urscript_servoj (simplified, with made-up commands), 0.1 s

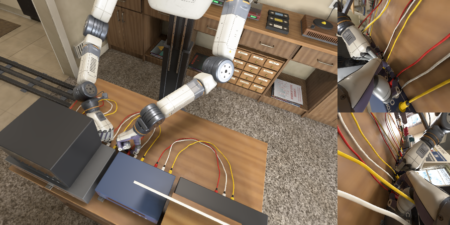R joints 22 21 -35 67 72 -33 -95, 605 -128 826, 55 1 -84, 17 98 12, 1, tips 19 33 109, 19 54 106, 6 44 63, -10 42 57, -22 42 51. L joints 35 6 -50 56 41 -43 -78, 615 -1 826, 54 16 -82, 8 97 24, 2, tips 19 -34 107, 20 -56 108, 7 -45 63, -10 -43 55, -22 -42 51. Torso joints 870. Camera 916 187 1572, -60 -10 -79, -30 95 10
right: servoj([0.3796, 0.3690, -0.6140, 1.1642, 1.2541, -0.5723, -1.6592])
right: rq_move(252)
right: set_thumb([0.019, 0.033, 0.109])
right: set_index([0.019, 0.054, 0.106])
right: set_middle([0.006, 0.044, 0.063])
right: set_ring([-0.010, 0.042, 0.057])
right: set_little([-0.022, 0.042, 0.051])
left: servoj([0.6124, 0.0962, -0.8790, 0.9824, 0.7242, -0.7573, -1.3686])
left: rq_move(251)
left: set_thumb([0.019, -0.034, 0.107])
left: set_index([0.020, -0.056, 0.108])
left: set_middle([0.007, -0.045, 0.063])
left: set_ring([-0.010, -0.043, 0.055])
left: set_little([-0.022, -0.042, 0.051])
set_torso([0.870])

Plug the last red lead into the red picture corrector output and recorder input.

right: servoj([0.3718, 0.3731, -0.6166, 1.1772, 1.2424, -0.5732, -1.6414])
right: rq_move(249)
right: set_thumb([0.018, 0.034, 0.106])
right: set_index([0.018, 0.061, 0.108])
right: set_middle([0.006, 0.044, 0.073])
right: set_ring([-0.010, 0.041, 0.063])
right: set_little([-0.022, 0.040, 0.056])
left: servoj([0.6020, 0.1037, -0.8798, 1.0014, 0.7160, -0.7607, -1.3583])
left: rq_move(240)
left: set_thumb([0.019, -0.031, 0.107])
left: set_index([0.019, -0.059, 0.108])
left: set_middle([0.007, -0.044, 0.063])
left: set_ring([-0.010, -0.043, 0.056])
